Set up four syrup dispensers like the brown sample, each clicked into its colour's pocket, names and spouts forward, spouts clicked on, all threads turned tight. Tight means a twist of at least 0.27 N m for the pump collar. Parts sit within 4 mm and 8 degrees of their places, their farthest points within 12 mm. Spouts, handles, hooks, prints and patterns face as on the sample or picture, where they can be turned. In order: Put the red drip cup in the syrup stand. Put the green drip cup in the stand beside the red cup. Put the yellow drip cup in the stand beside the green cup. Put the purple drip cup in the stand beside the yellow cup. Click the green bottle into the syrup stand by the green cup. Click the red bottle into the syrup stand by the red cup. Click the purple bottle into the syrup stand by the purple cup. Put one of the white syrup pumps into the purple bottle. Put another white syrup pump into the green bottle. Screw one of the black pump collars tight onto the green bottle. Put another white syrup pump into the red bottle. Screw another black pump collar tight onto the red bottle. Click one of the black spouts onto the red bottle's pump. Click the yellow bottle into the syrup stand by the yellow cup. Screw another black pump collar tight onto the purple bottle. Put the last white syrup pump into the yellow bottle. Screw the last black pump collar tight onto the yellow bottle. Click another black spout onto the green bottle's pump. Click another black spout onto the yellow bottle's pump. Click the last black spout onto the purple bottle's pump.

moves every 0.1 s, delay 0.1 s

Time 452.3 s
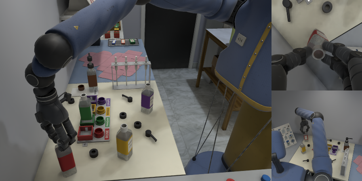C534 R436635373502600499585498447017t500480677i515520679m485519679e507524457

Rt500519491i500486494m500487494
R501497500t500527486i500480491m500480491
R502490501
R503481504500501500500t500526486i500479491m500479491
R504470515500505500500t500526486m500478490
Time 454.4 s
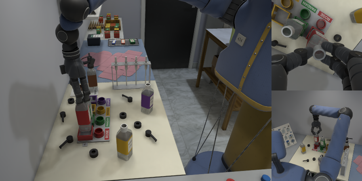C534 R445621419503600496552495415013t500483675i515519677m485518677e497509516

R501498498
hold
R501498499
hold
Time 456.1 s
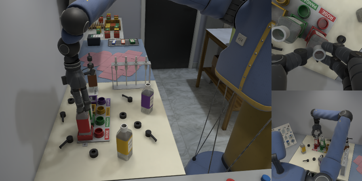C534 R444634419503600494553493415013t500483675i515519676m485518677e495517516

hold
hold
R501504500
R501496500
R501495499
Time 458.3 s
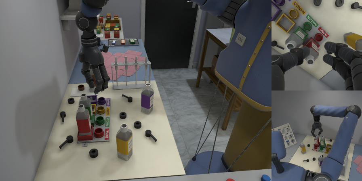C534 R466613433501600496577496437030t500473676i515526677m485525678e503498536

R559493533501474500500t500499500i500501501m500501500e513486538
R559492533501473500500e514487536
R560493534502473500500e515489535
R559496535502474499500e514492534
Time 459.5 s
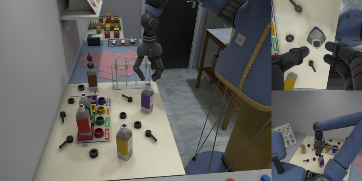C534 R518622464501600500599499510032t500472676i515527678m485526678e512494564

hold
R499512502
R498525504
R498530504
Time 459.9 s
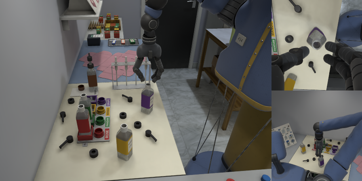C534 R517627465502600500599498510032t500472676i515527678m485526678e510498564

R500526501e490518498
R502516500e495508498
R503505499e498504500
hold
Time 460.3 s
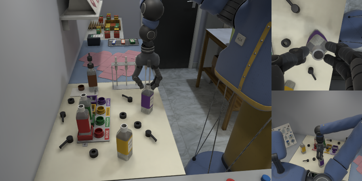C534 R517635465502600500599498510032t500472676i515527678m485526678e508502562

hold
Rt500504500i500495500m500496500
Rt500512500i500487500m500488500
R501498498
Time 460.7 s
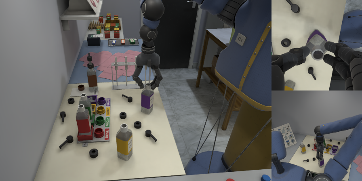C534 R517635465501600500599499510023t500477677i515522679m485522678e508502563

Rt500507498i500493498m500494498
Rt500515493i500490495m500488495
R501498500t500522488i500484492m500483492
R500490500t500522489
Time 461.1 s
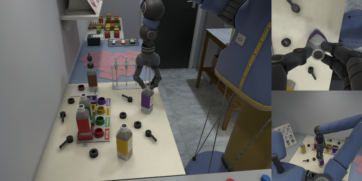C534 R517634465501600500599499510014t500481676i515517678m485519678e508502562

R496480500500498500500t500523489i500482492m500481492
R484470502500495500500t500523489i500481492m500480492
R469465505500492500500t500524488i500480491m500479491e514484516
R453468509501490500500t500526487i500479490m500478490e512488515
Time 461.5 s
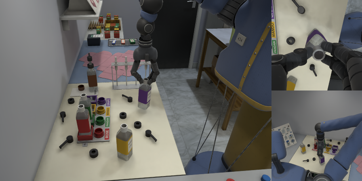C534 R510624466502600500599499517014t500482675i515517678m485519678e512497567

R444475511501487500500e508492510
R439483512501486500500e504496504
R436485513501485500500e502496499
R438488512501484500500e499497494
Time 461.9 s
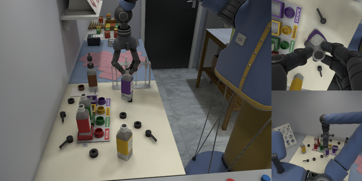C534 R485616472503600501593497536013t500482675i515517677m485518677e514494569

R437489512500483500500e497497489
R437492513501484501500e494499484
R436495513501485501500e492502480
R440504512501487501500e489506477
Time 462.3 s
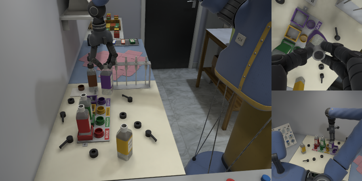C534 R457612477504600502583495556013t500482675i515517677m485518677e513493563

R445513511501488501500e486511476
R460519508501491501500
R477520504500494501500e487520491
R492514501e491517498
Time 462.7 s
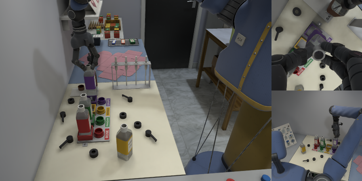C534 R440620481505600503574494567013t500482675i515517677m485518677e508498556

Re495510500
hold
R502498499
R501500499
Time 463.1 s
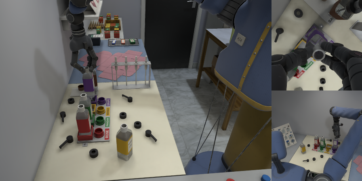C534 R439621481504600503574495567013t500482675i515517677m485518677e507499556

R500506497500499500500
R500513495499497500500
R501518495
R502519498500499500500e491521500
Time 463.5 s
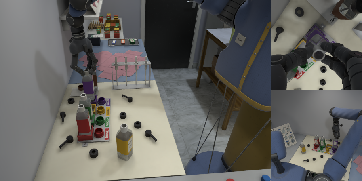C534 R439626480504600502572496569013t500482675i515517677m485518677e505502556

R502517499e490527504
R502516499
R502513500
R502511499500500500500
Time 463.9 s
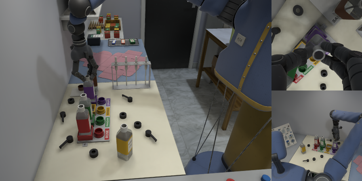C534 R439633480504600502572495569013t500482675i515517677m485518677e503510557

R502511499
R501513500
R501513500
hold
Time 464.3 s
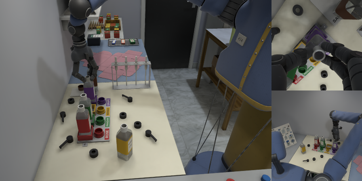C534 R439633480504600502572495569013t500483675i515518676m485519677e502510556

hold
R502504500
R502497500
R502495500
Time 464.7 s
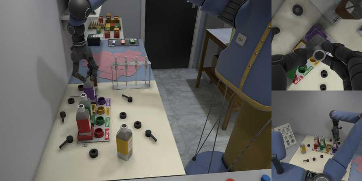C534 R439633480505600503572495570013t500483675i515518676m485519677e502510556

hold
hold
hold
hold
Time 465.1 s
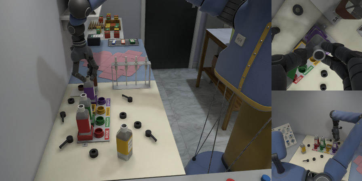C534 R439633480505600502572495569014t500483675i515518677m485519677e503510557

R501498500t500513494i500489496m500489496
R501499500t500501500i500499500m500499500
Rt500499500i500501500m500501500
R501496499t500498500i500503500m500502500
R501489499t500497500i500504500m500503500
R502480500m500503500
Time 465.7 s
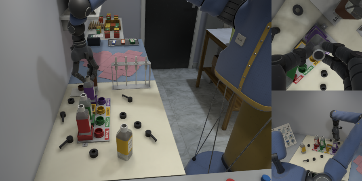C534 R439632480505600502572495569020t500479675i515521677m485522678e503509557

R505469503500498500500m500503499
R509462508500496500500t500498500i500501500m500501500
R519460521500492500500t500496500i500502500m500501500e518477523
R530462534500488500500t500496501i500503501m500501501e525476538
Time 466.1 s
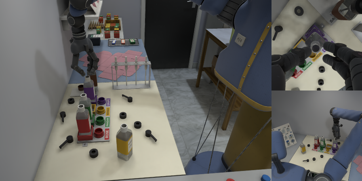C534 R441620483504600502569496572025t500477676i515523677m485525677e509501563

R537466543500485501500t500497501m500501501e529481547
R539471547500483500500t500498501e532486551
R540477548500483500500i500501500m500501500e533491551
R540483548500483500500e534496552
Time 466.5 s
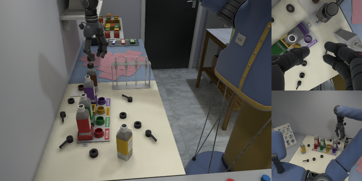C534 R456607501502600502551497586030t500473677i515526678m485526678e523494585

R541495548501484500500e532505551
R538507544501486499500e528513547
R527517531501490499500e517517533
R516521517501494499500e506515519
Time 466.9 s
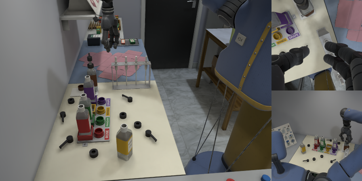C534 R471606520500600502532498595031t500473677i515526678m485527678e535497604

R507514506e500509507
R503504500
R502499499
hold
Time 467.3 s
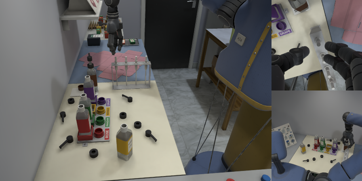C534 R474611523501600503529497596031t500473677i515526678m485527678e536499606

hold
hold
R500510501t500505500i500495500m500495500
R499521501
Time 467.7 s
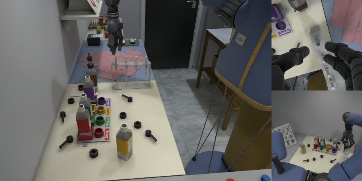C534 R474611523501600503529497596031t500473677i515526678m485526678e535500606

R500529501t500505500i500495500m500495500
R501530500500500501500t500501500i500499500m500499500e493514502
R502527500t500506498i500496499m500496499
R502522499t500501500i500498500m500498500
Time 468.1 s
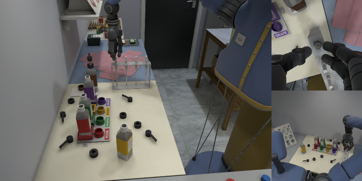C534 R473624524501600503529497596021t500478677i515521678m485521678e532505606

R502512499t500505499i500496499m500497499
Rt500499501i500500501m500499501
R502499500
hold
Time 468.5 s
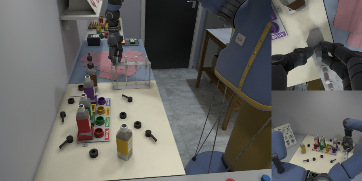C534 R473629524500600503529497596015t500481676i515519678m485519678e531507606

hold
R501498499
hold
R501497498
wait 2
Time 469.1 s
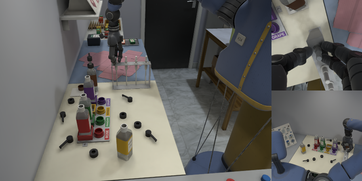C534 R473628524500600503529497596017t500480677i515519679m485519679e531507606

hold
Rt500505500i500494500m500494500
hold
Rt500505500i500494500m500494500
R501499499t500505500i500494499m500494499
